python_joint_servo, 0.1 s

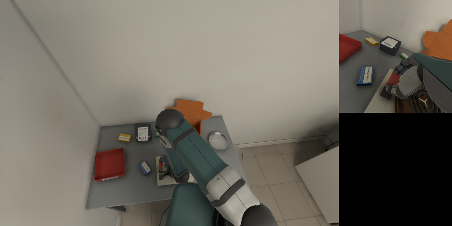R joints -50 79 123 -65 36, 284 318 920, -15 37 -92, 93 37 0, 31, tips 15 26 124, 19 72 125, 5 72 125. Torso joints 935. Base. Camera 11 193 1878, 57 15 -80, 26 -97 0
arm.servo_j([-0.874, 1.375, 2.150, -1.132, 0.634])
arm.gripper.move(0.031)
arm.move_thumb(0.015, 0.026, 0.124)
arm.move_index(0.019, 0.072, 0.125)
arm.move_middle(0.005, 0.072, 0.125)
torso.move(0.935)
base.move(0.000, 0.000, 0.000)

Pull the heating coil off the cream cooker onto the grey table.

arm.servo_j([-0.836, 1.313, 2.229, -1.148, 0.639])
arm.gripper.move(0.016)
arm.move_thumb(0.022, 0.076, 0.095)
arm.move_index(0.020, 0.036, 0.110)
arm.move_middle(0.004, 0.053, 0.118)
base.move(0.000, 0.000, -0.001)
